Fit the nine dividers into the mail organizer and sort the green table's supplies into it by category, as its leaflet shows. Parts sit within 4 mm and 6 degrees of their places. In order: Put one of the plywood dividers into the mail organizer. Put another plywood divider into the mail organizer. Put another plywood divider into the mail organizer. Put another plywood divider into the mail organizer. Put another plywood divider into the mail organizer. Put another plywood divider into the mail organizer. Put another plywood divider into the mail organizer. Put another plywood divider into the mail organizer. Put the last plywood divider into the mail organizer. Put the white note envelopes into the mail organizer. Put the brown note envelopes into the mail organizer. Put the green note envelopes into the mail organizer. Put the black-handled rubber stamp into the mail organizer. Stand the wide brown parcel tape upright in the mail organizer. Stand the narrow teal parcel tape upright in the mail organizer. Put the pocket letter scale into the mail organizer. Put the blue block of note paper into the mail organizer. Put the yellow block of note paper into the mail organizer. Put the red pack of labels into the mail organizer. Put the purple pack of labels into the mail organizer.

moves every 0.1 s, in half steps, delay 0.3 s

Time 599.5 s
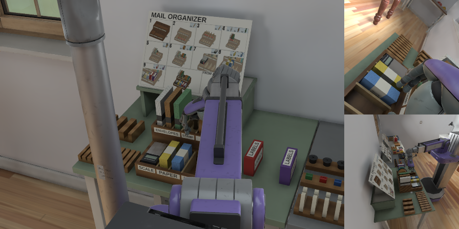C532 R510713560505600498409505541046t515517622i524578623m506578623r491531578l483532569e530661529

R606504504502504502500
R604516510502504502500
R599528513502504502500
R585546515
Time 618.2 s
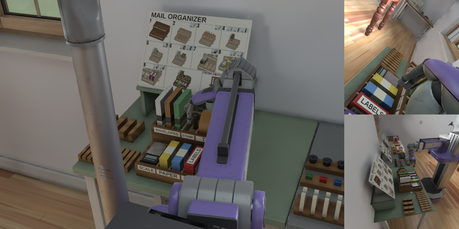C532 R508699553493600504409492541060t515510622i524585623m507585623r491531579l482532570e533653519

hold
hold
hold
hold
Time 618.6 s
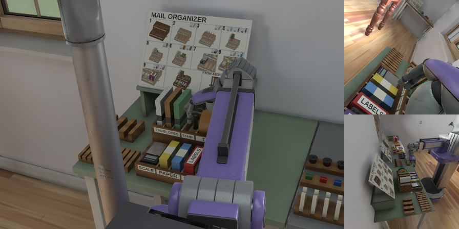C532 R508699553493600504409492541060t515510622i524585623m507585623r491531579l482532570e533653518

done
